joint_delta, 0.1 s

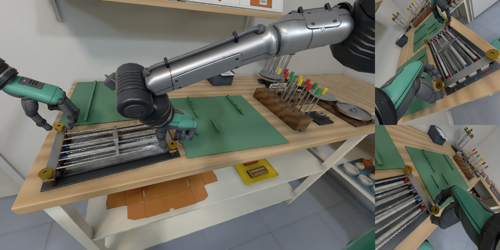R joints 142 28 -123 116 90 -94 140, 485 -138 877, 0 -1 -100, 46 -89 1, 33, tips 14 22 124, 23 69 125, 6 70 124, -10 42 58, -22 41 53. L joints 106 35 -87 62 121 -77 -65, 635 143 876, 0 1 -100, -3 100 1, 33, tips 14 -22 124, 23 -70 125, 6 -69 124, -10 -42 58, -22 -41 52. Torso joints 140. Base. Head -22 25. Camera 203 -34 1186, 70 -35 -63, -37 -92 10

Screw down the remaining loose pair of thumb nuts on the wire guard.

R532590483601376607299505t501498501i501503501m501502501r500499504l501498505 L541592437680397679837505t501501500i500497500m500497500r500500505l501502506 B500500500 E501500
